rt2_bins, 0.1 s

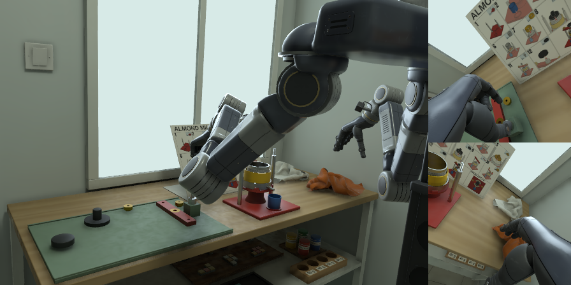R 415 -347 222, 0 0 -100, 100 0 0, 96, tips 15 -12 123, 21 106 124, 4 106 125, -13 107 122, -28 104 102. L 559 160 165, -1 2 -100, -98 -20 1, 22, tips 16 -21 124, 16 -71 125, 6 -43 73, -10 -40 65, -21 -39 59. Base. Camera -409 696 452, 85 -49 -18, -49 -87 6

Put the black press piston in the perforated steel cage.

0 128 128 128 128 128 128 0 128 128 128 128 128 128 128 128 128 128 128 128 128 128 128 129 147 124 128 128 126 186 128 128 128 128 128 128 128 128 128 128 128 128 128 128 128 128 128 128
